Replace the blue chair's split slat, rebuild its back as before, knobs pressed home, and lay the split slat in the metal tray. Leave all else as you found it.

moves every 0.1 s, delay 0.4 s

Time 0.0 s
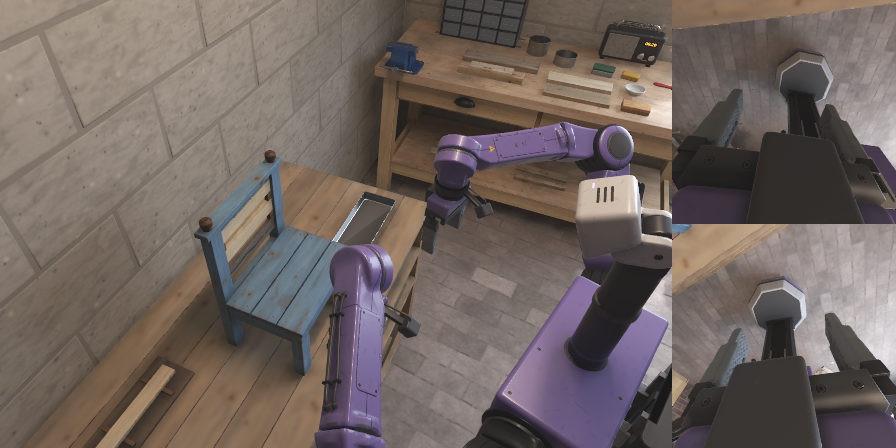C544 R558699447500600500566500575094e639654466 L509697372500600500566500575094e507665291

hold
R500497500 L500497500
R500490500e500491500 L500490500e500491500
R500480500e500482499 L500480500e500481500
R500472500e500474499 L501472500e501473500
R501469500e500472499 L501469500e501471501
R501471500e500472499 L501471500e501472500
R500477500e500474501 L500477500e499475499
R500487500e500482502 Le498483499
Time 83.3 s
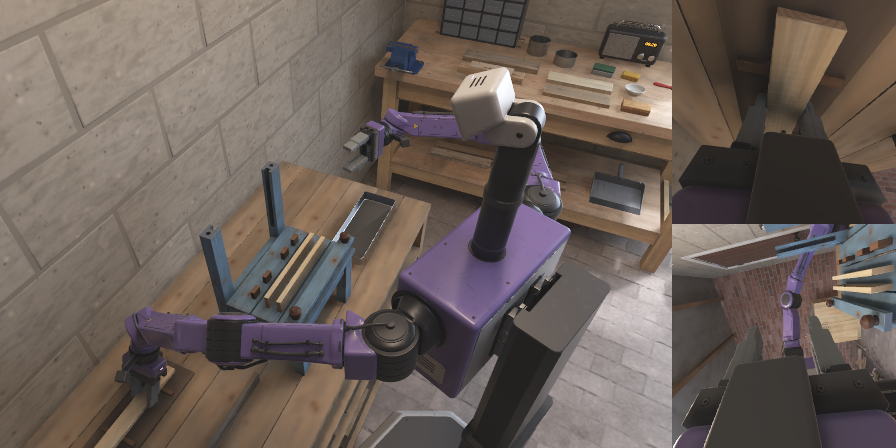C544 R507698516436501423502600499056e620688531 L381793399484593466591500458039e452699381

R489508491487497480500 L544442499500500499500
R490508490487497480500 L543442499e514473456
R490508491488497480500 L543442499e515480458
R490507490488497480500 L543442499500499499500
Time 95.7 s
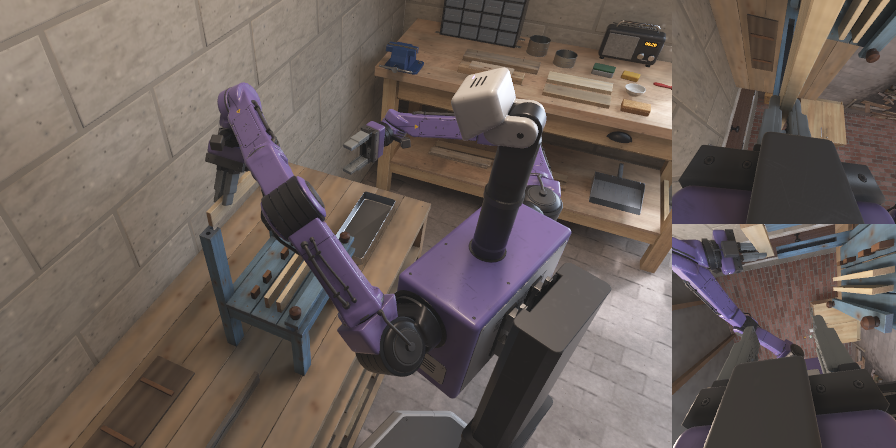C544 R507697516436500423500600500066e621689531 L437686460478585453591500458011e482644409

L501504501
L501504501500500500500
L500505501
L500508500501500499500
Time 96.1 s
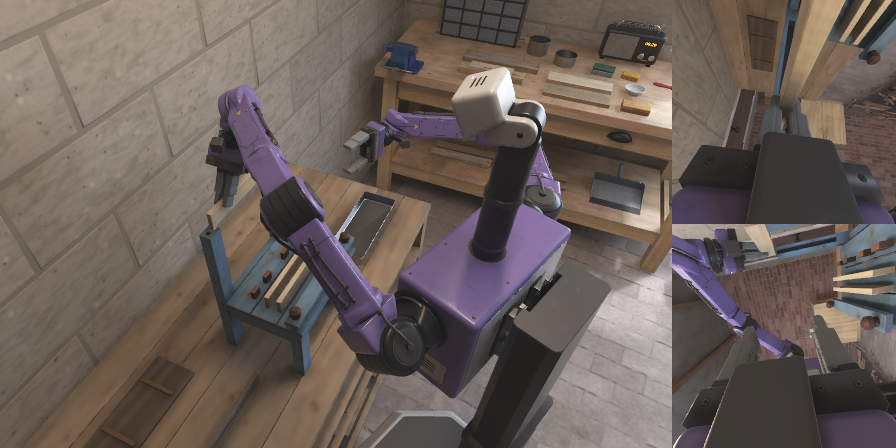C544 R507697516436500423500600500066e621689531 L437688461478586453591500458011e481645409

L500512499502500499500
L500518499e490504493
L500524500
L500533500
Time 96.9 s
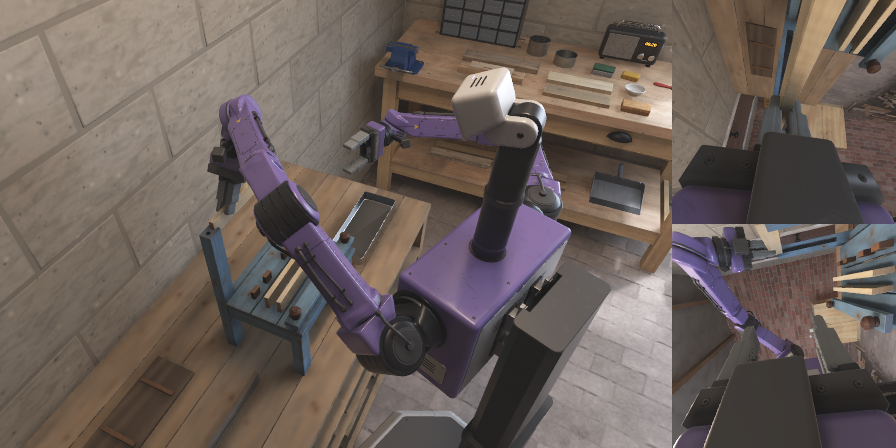C544 R507697516436500423500600500066e621689531 L437696461479586454591500458011e478647407

L500550499
L501549500
L501548500
L501544500e490519503
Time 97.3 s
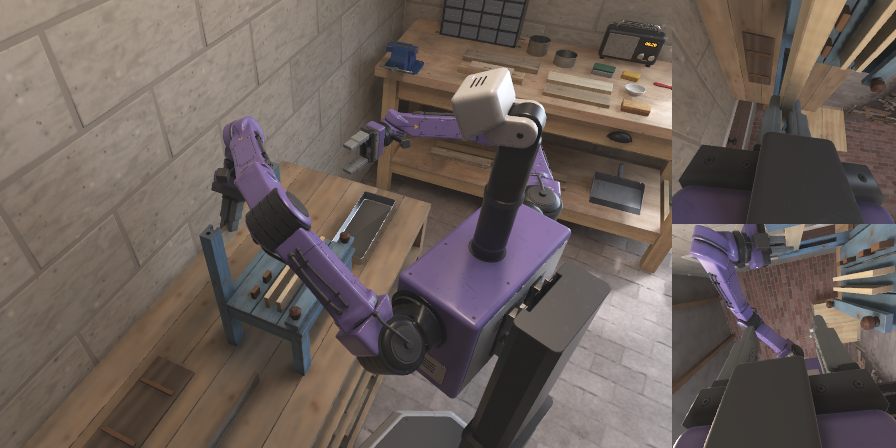C544 R507697516436500423500600500066e621689531 L437708461479586454591500458011e475650407

L500539500
L500528500
L500519500
L501509500
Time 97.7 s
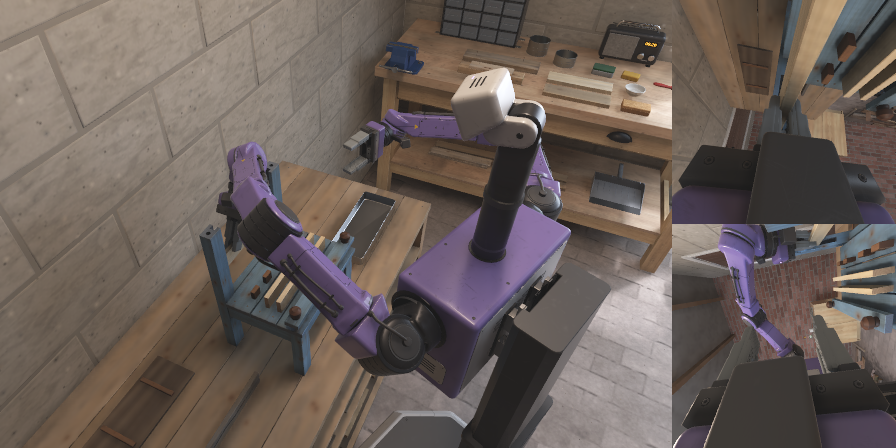C544 R507697516436500423500600500066e621689531 L437727461479586454591500458011e470657408

hold
hold
hold
hold
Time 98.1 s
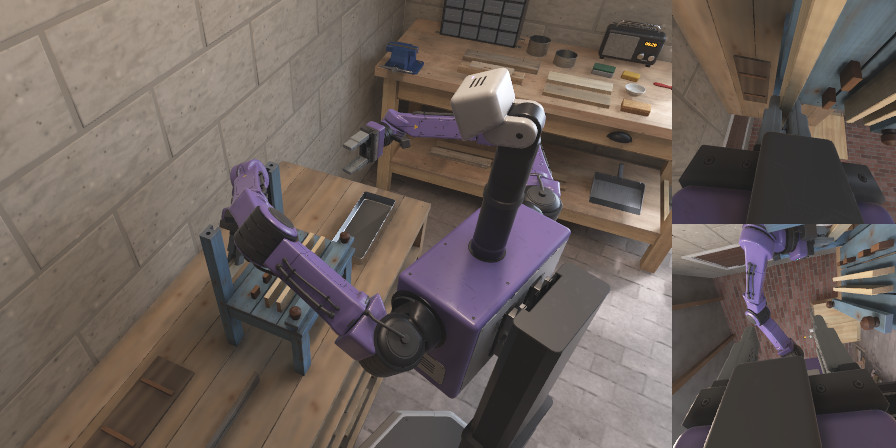C544 R507697516436500423500600500066e621689531 L437737461479586454591500458011e468661409

L500501499500500499517
hold
hold
hold
L500495500
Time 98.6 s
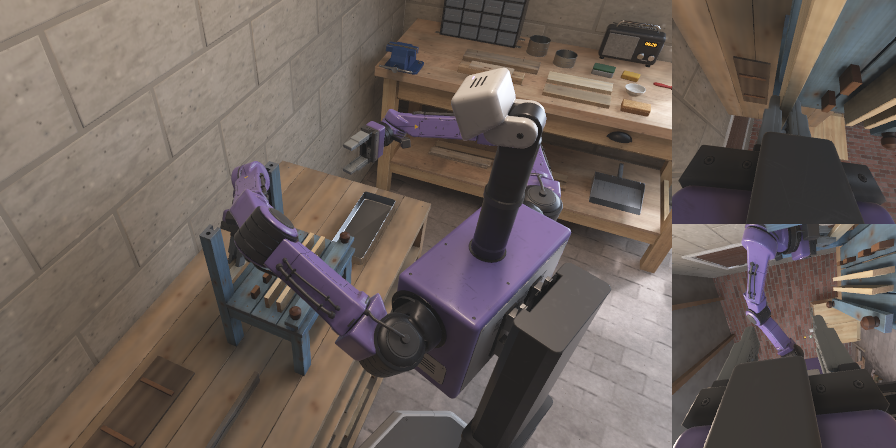C544 R507697516436500423500600500066e621689531 L437737461479586454591500458011e468661409

L500487500
L501480501501500500500
L503478502503500499500
L508480503508500497500
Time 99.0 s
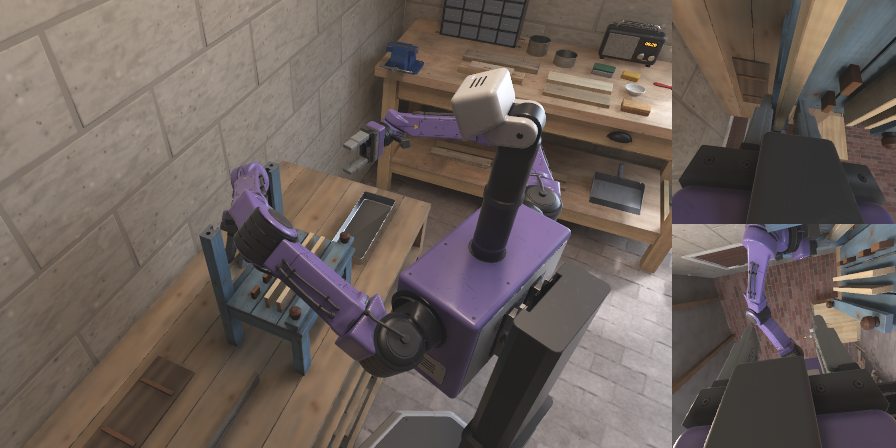C544 R507697516436500423500600500066e621689531 L437737460479586454591500458028e468661409

L512484504512500494500
L517486506517500492500e489489468
L520488507519500490500e487492464
L523489508521500490500e486495462
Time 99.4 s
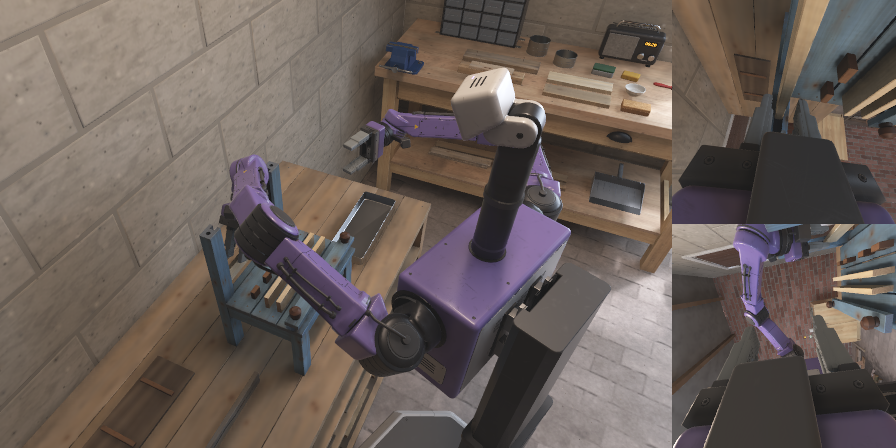C544 R507697516436500423500600500066e621689531 L438731461480588457591500458028e469658407

L525491509522500490500e486498462
L525496509522500490500
L525502509522500489500
L522509509521499489500
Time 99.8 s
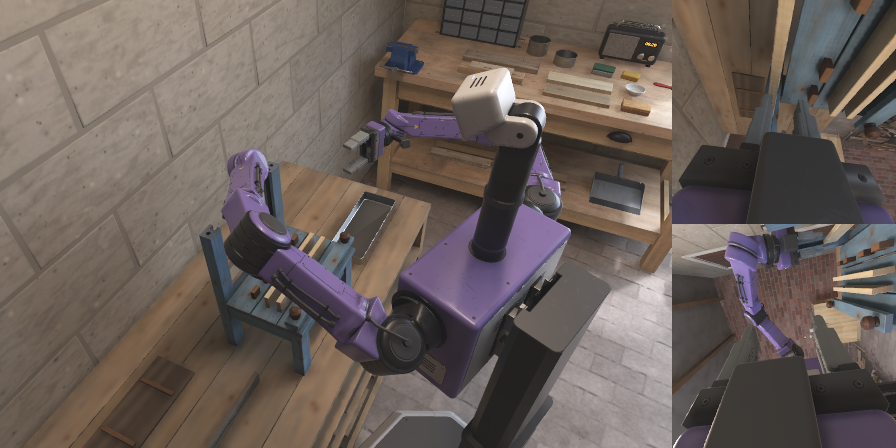C544 R507697516436500423500600500066e621689531 L443727463487596473591500458028e466655399

L520514508521499489500
L518517508521500489500
L517519508522500489500
L516519508522500490500
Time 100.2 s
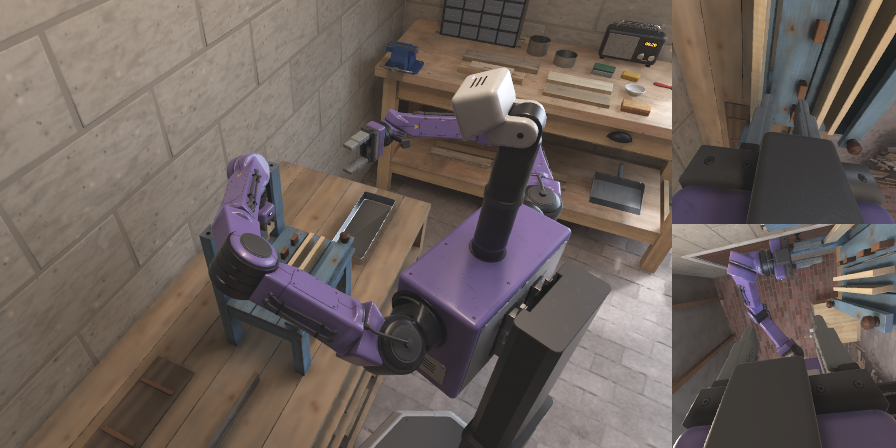C544 R507697516436500423500600500066e621689531 L452726466500600501591500458028e461656384

L515519507521500490500
L512516505518500491500
L510513504515500493500e493524479
L506508503510500496500
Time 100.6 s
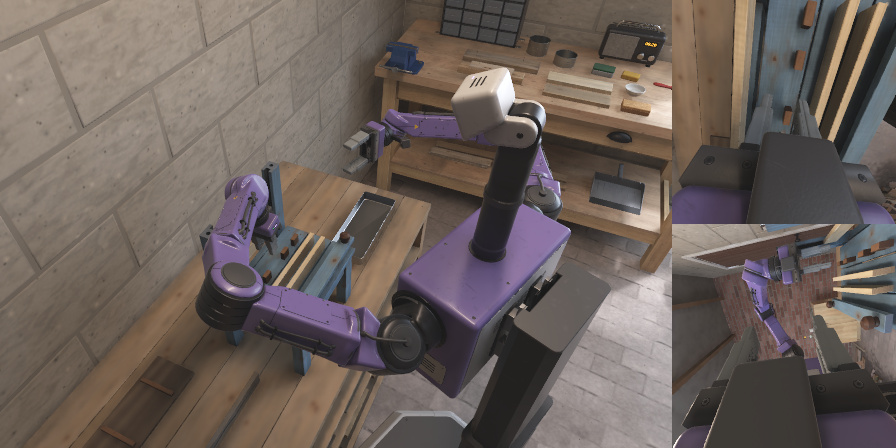C544 R507697516436500423500600500066e621689531 L458732469512596525591500458028e456663373

hold
L502501501502500499500
hold
hold
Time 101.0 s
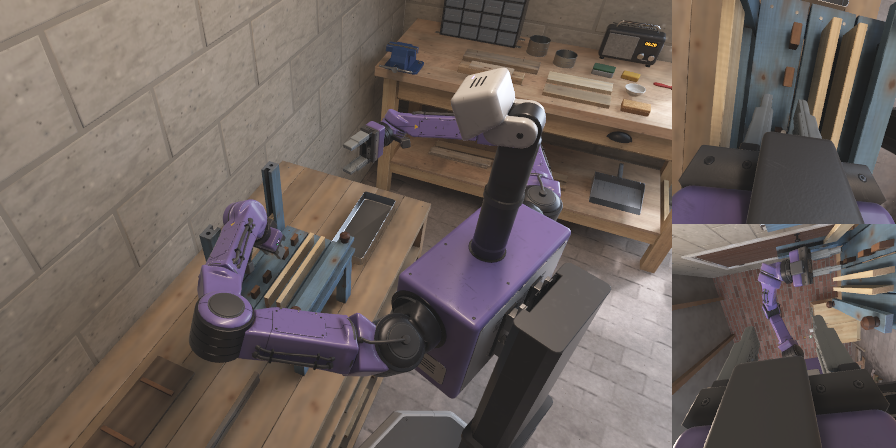C544 R507697516436500423500600500066e621689531 L461737471520588542591500458028e454671366

hold
L501506502
L503512505
L505520509
L505522511
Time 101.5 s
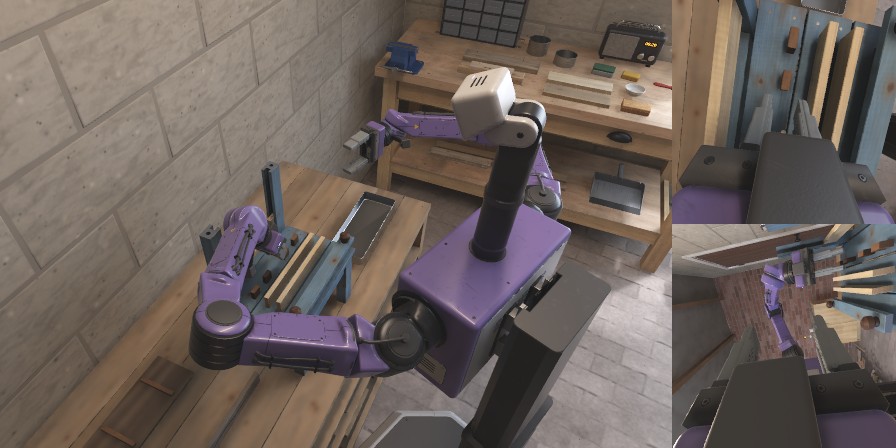C544 R507697516436500423500600500066e621689531 L462737471520587544591500458028e454671365

L505522511
L504518509
L503512505
hold
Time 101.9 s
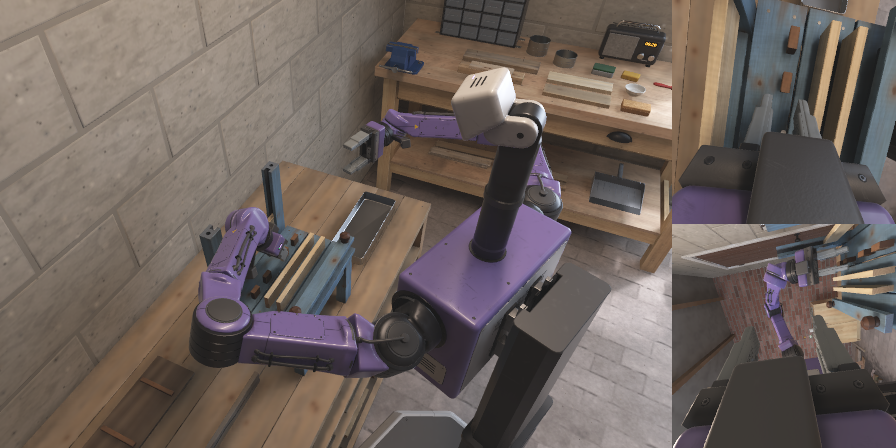C544 R507697516436500423500600500066e621689531 L463742473520588544591500458028e453672368

L501501500
hold
hold
hold
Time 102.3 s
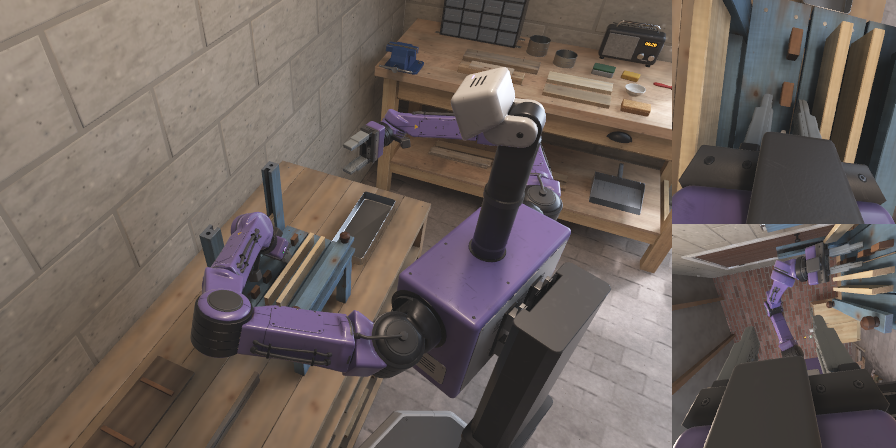C544 R507697516436500423500600500066e621689531 L464747476520588544591500458028e453673372

L500500500500500500472
hold
hold
hold
L500495500
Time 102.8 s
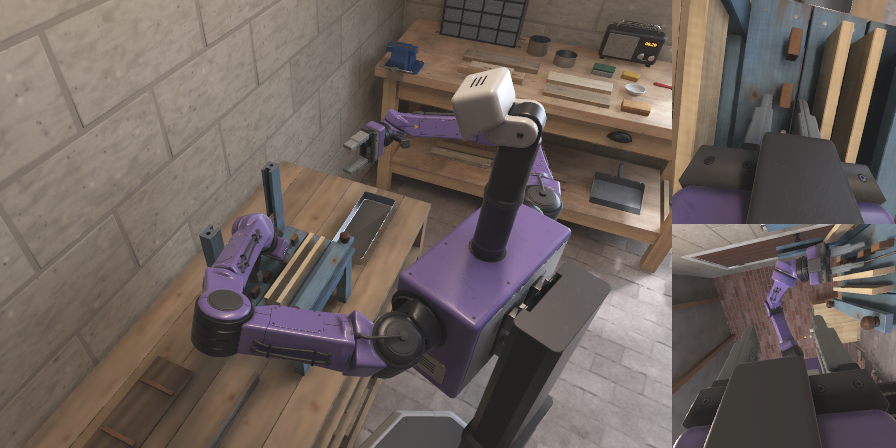C544 R507697516436500423500600500066e621689531 L464747476520588544591500458028e453673372

L499486501
L498472505
L495456509e503489501
L494444513
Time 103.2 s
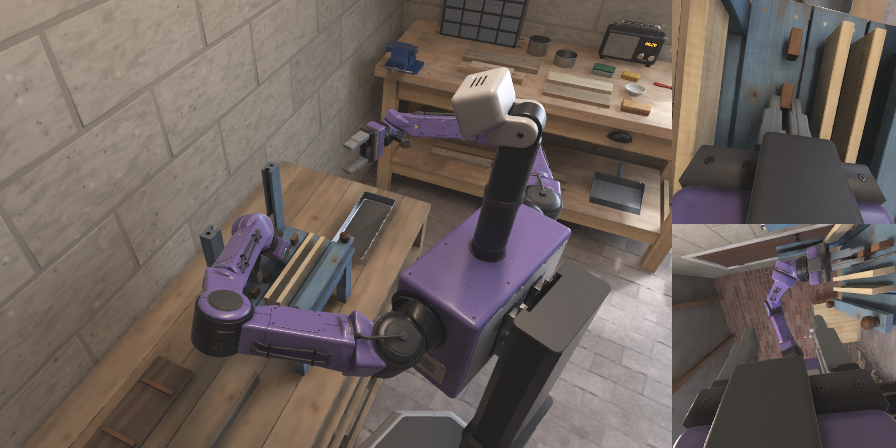C544 R507697516436500423500600500066e621689531 L464747476520588544591500458011e453673372

L493436516
L492434517
L492433518
L492432518e510479516
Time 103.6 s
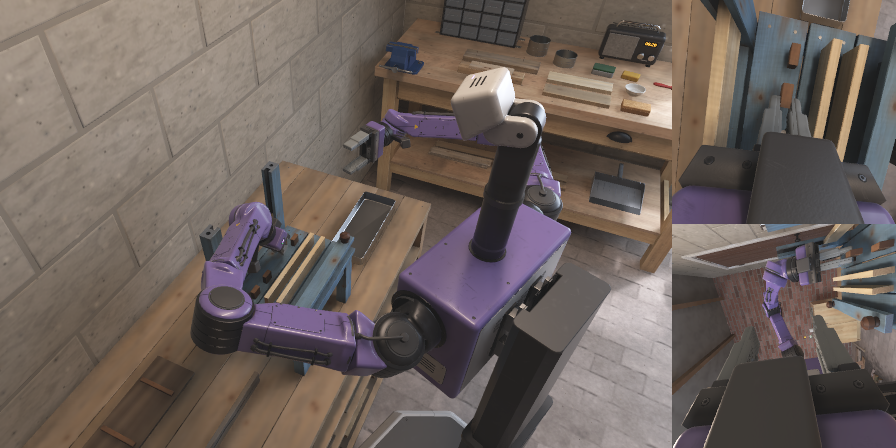C544 R507697516436500423500600500066e621689531 L463738477520587544591500458011e453671372

L492432518e511480519
L492434518e512481522
L491437519e513481525
L491448521
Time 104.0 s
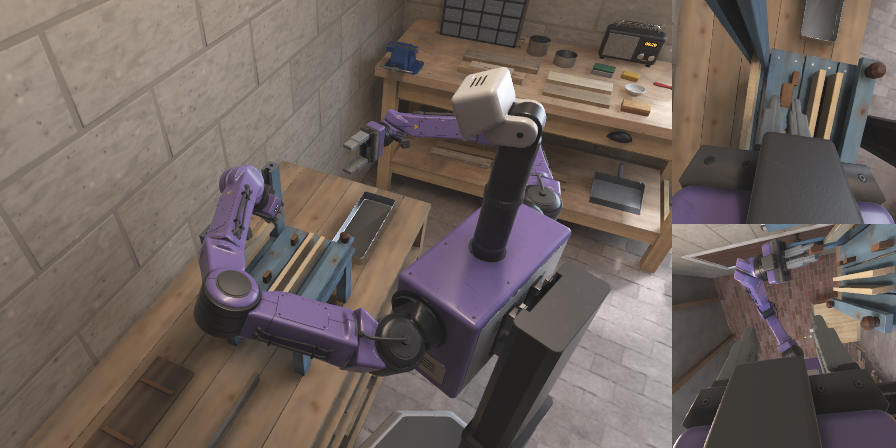C544 R507697516436500423500600500066e621689531 L460713484520588544591500458011e457662376

L490464522
L490485522
L490502519
L492510514
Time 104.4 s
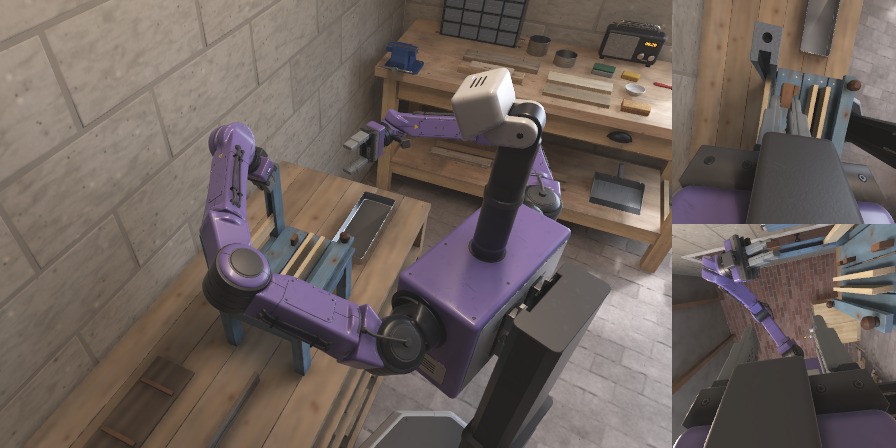C544 R507697516436500423500600500066e621689531 L458694489521588544591500458011e460657382

hold
hold
hold
hold
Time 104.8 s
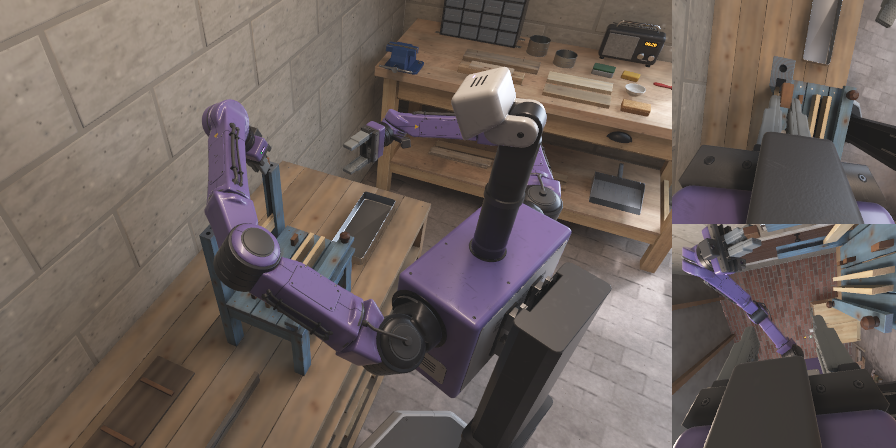C544 R507697516436500423500600500066e621689531 L454689497521588544591500458011e463656392

hold
L501503500
L501505500
L501507500
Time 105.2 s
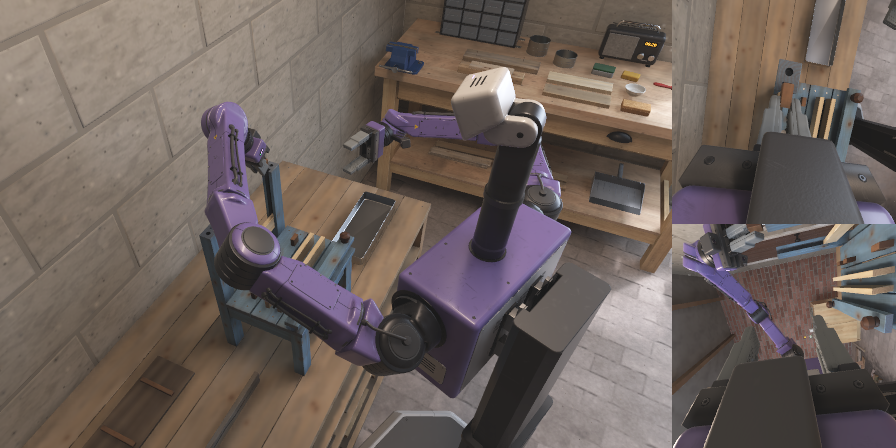C544 R507697516436500423500600500066e621689531 L454690497520587544591500458011e463656393

L501507500
L501509500
L501512500
L500518500
L500525500
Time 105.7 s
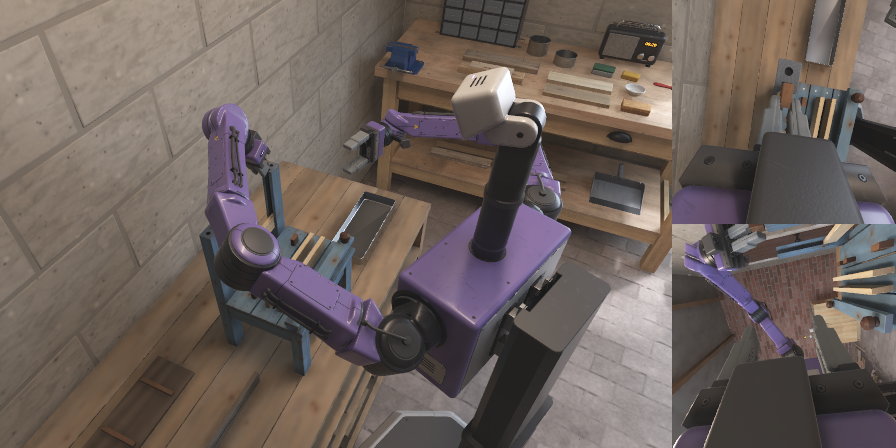C544 R507697516436500423500600500066e621689531 L454692497520588544591500458011e463656393

L499535500
L500544500e491517496
L500549500e490520497
L500552499
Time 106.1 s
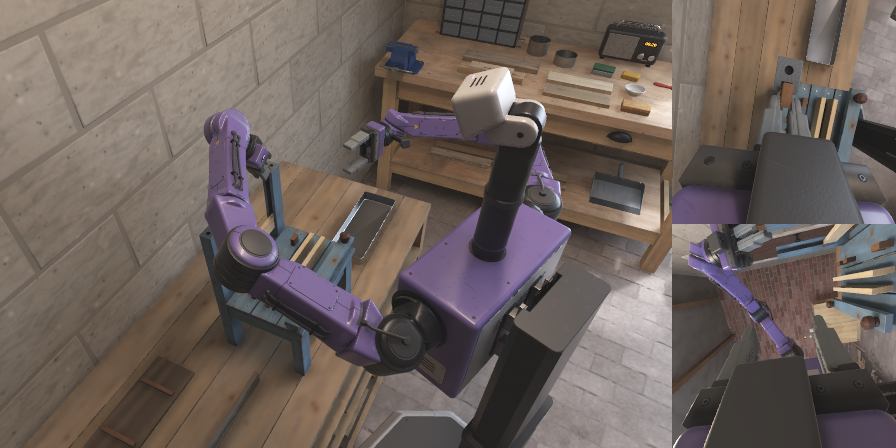C544 R507697516436500423500600500066e621689531 L454695497520587544591500458011e462657392

L500551499
L500550499
L501541500
L501532501
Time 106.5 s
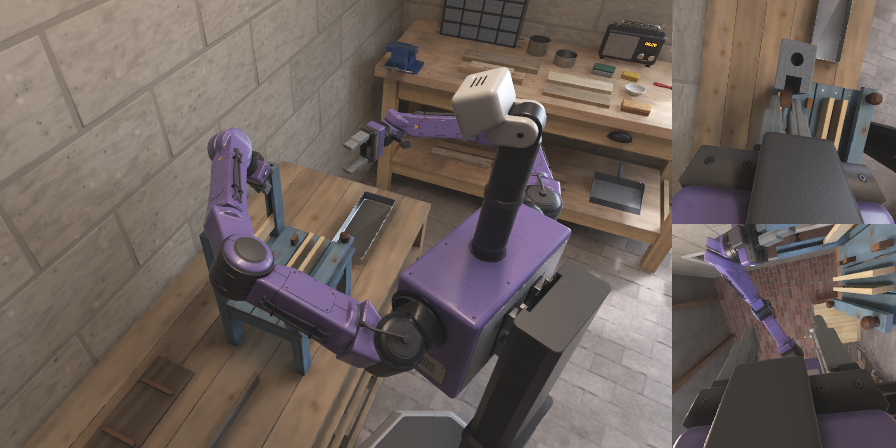C544 R507697516436500423500600500066e621689531 L454708497520588544591500458011e459662391

L501521502
L501515502
L501508502
hold
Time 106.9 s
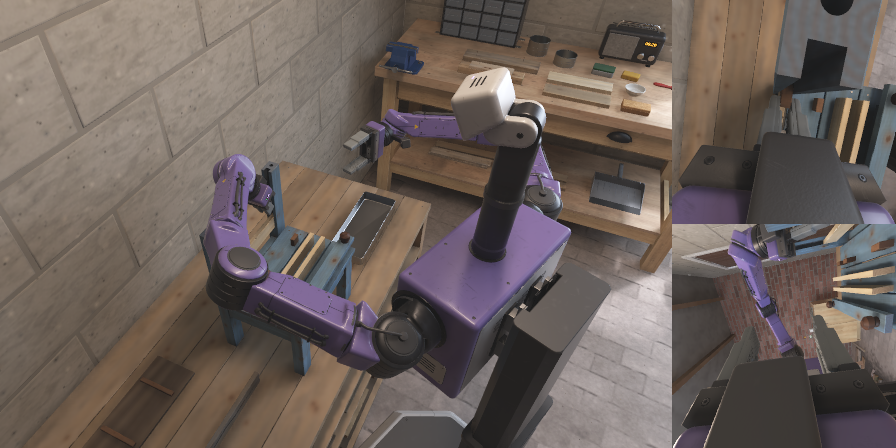C544 R507697516436500423500600500066e621689531 L454725497520588544591500458011e457668391

hold
L500501500500500500517
hold
hold
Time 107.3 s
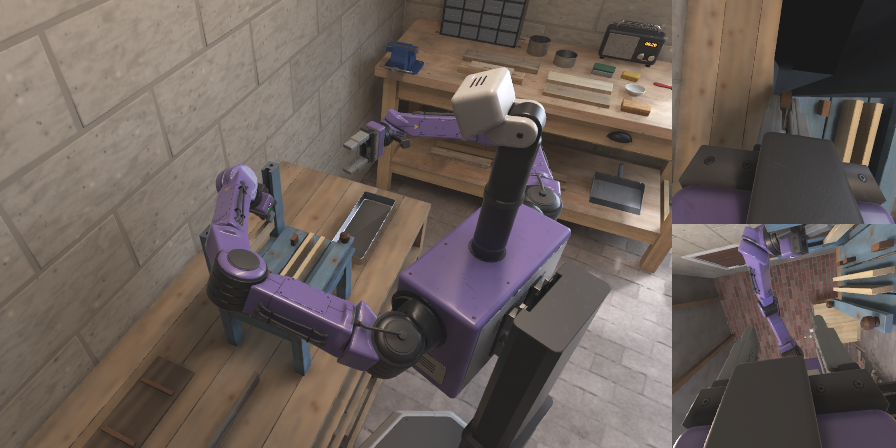C544 R507697516436500423500600500066e621689531 L454731498520587544591500458011e457670392

hold
L500498499
L499491496
L497485492
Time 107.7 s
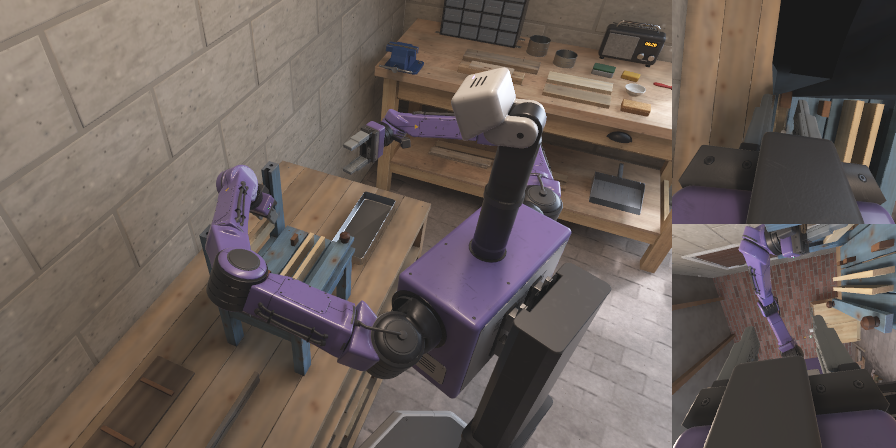C544 R507697516436500423500600500066e621689531 L454731498520587544591500458028e457670392

L497483488497500501500
L499486484494500503500e502489493
L503493480489500505500e504487498
L506498476484500508500e507484502
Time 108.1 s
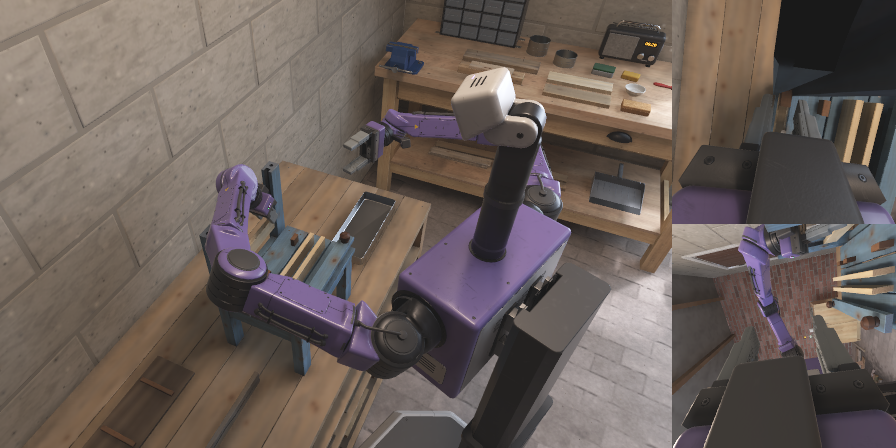C544 R507697516436500423500600500066e621689531 L454730498520587544591500458028e457670392

L509501472480500509500e511479507
L509501470478500510500e513478510
L510500469478500511500
L510500468477500511500
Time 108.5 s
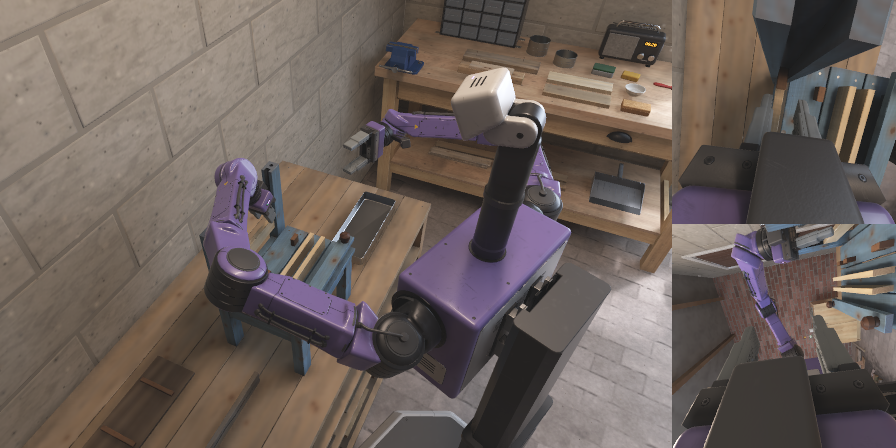C544 R507697516436500423500600500066e621689531 L454726492517591537591500458028e457666389

L510501468477500511500
L509502469477500511500
L507505473477500510500
L506508477477500510500
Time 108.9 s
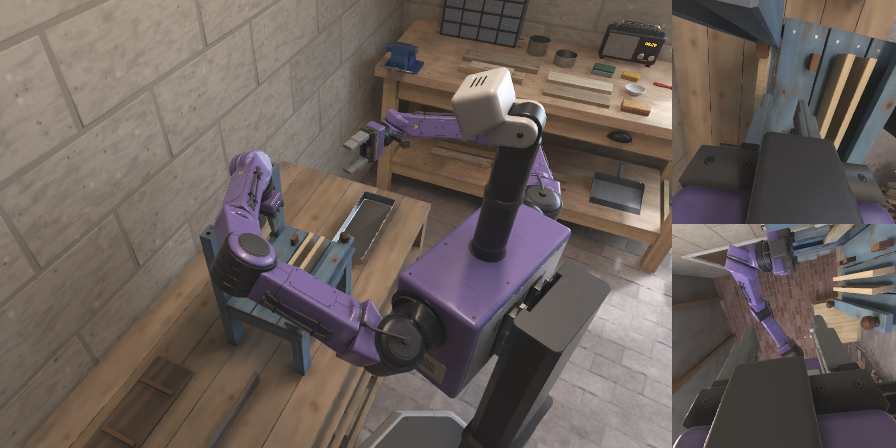C544 R507697516436500423500600500066e621689531 L458726481505599512591501458028e462658392

L504514482477500510500
L502518486477500511500
L499522490478500510500e519511540
L498522493479500510500e518516539
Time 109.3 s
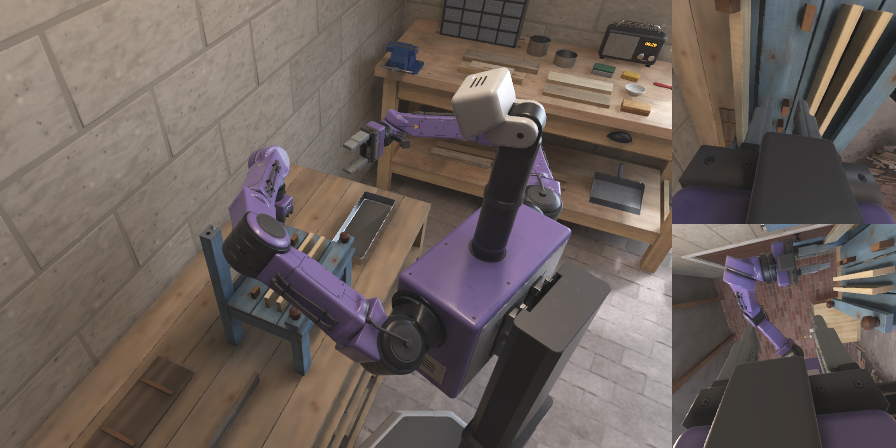C544 R507697516436500423500600500066e621689531 L460728472493599486591500458028e468652399

L498519496483500508500
L499514497487501506500
L500508498492500504500
hold
